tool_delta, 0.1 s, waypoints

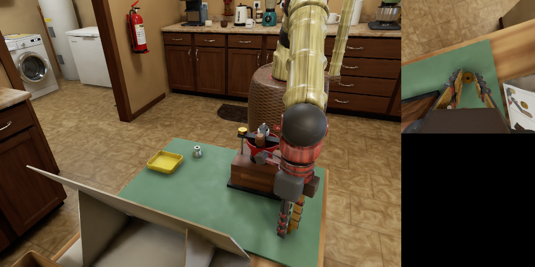R 181 517 422, 1 100 1, -64 1 -77, 30. Camera 1399, -3 51 86, 100 5 0

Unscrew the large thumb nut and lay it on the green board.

R500500506499500500513
